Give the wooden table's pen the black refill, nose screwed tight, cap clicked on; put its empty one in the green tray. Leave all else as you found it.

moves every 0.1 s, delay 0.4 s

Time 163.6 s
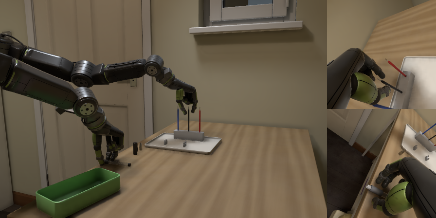C510 R455577464500600500542500591025t515527624i523567625m506567625r490541566l479539559e393498398 L525551528515599505406516470006t515468624i515438626m507457574r490459566l479461560e420515538

Rt500504500i500496500m500495500 Lt500498499i501503499
Rt500499500i500496500m501500500 L498499500t500494498i501507497m500500499r500500498l500499499
Rt500499500i500495500 Lt501492497i501508496m500500497r500500497l501500497
Rt500506498i500499499m500497498r500500499 Lt501490497i500505498
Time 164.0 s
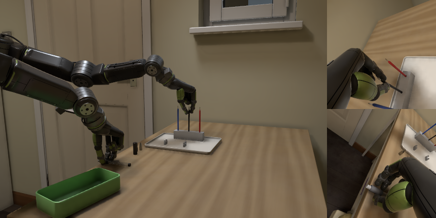C510 R455577464500600500542500591013t515533624i523562625m506560625r490541566l479539559e393498398 L525551528515599505406516470000t515462625i516444626m507457574r490459566l479461560e420515538

Rt501511497i500499499m499495498r500500497l500500498 Lt501493498i500502498m500500497r500500497l501500497
Lt501495499m500500497r500500497
Ri499498499r500500497l501500497 Lt501497499m500500497
Rt501507498i499497499r500500497 Lr500499498l500499499
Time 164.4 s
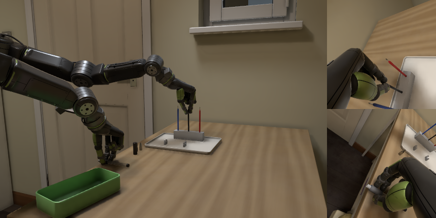C510 R455577464500600500542500591011t515532625i524558626m507559626r490541566l479539559e393498398 L525551528515599505406516470000t515463625i516447626m507457573r490459565l479461558e420515538

Rl501501498
Rr500500497l500500498
hold
Rt500507498r500501497l500500498
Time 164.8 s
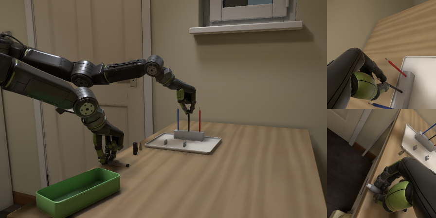C510 R455577464500600500542500591008t515535624i524559625m506558625r490541563l479539557e393498398 L525552528515599505406516470000t515461624i516445626m507457569r490460561l479461555e420515538

R499499500500501500500
R498499501 L498496499
Rr500501498l500501499 L498491499
L499486500
L499482500
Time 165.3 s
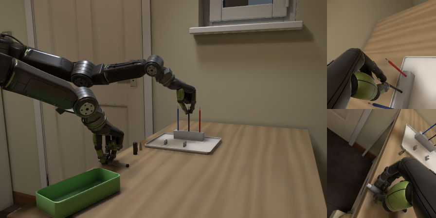C510 R455577464500600500542500591008t515535624i523559625m506558625r490541560l479539554e393498398 L525552528515599505406516470000t515461624i516445625m507457568r490459560l479460555e420515538

L498480499
L498479499
L498481500
L498484500
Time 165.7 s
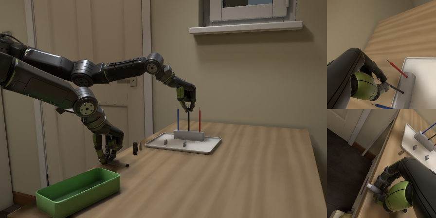C510 R455577464500600500543500590008t515535624i523559625m506558625r490542557l478541552e394497398 L525548528515599505406516470000t515461624i516445625m507457568r490459560l479460555e421513538

L499489499
hold
R499499499 L498498499
hold
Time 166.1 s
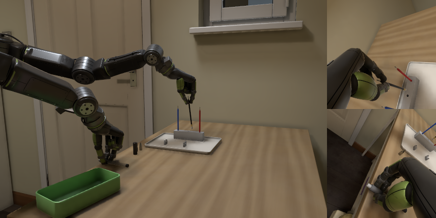C510 R455577464500600500543500590008t515535624i523559625m506558625r490542557l478541552e394497398 L525540528515599505406516470000t515461624i516445625m507457568r490459560l479460555e422510538

hold
R499501499t500514496i499494498m500492497r500500501
R499503499t501524490i498489495m500488494
R498504500t502530486i498486494m499485492r500501500
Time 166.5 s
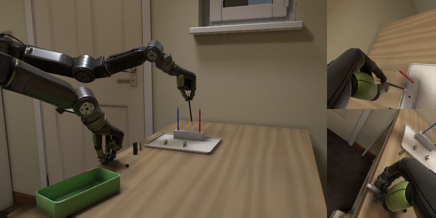C510 R455577464500600500543500590008t515535624i523559625m506558625r490542557l478541552e394497398 L525538528515599505406516470000t515461624i516445625m507457568r490459560l479460555e422510538

R498506500m499486493r500501499l500501499
R499508499r500501498
R498509499
R498510499t503530487m498486493
hold
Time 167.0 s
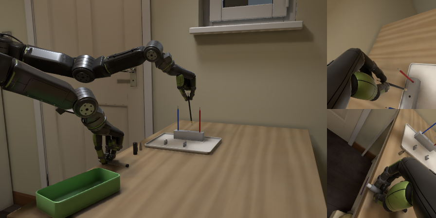C510 R455577464500600500543500590006t515535624i523557624m507557625r490542558l478541552e394498398 L525538528515599505406516470000t515461624i516445625m507457568r490459560l479460555e422510538

hold
L497497494500504500500
L494495487500508501500e498500506
L489492478501514502500
L484489470501521502500
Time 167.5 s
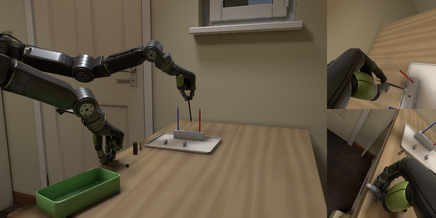C510 R456577464500600500543500590006t516536624i524557624m507556625r490543556l478542551e394498399 L524538528515599505406516470000t515461624i516445625m507457568r490459560l479460555e422509538

L478489470501525502500
L472490474500527501500
L463494482499529499500t501495499
L454496491499532496500t501494498
